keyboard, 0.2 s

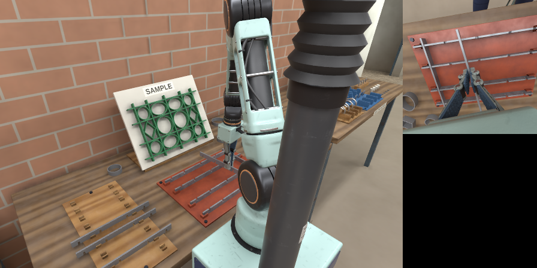R 111 574 811, -1 100 0, -66 -1 -75, 5. Base. Camera 650, 0 48 88, 100 0 0

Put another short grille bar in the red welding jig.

> d28 f6 w25 e5 x5
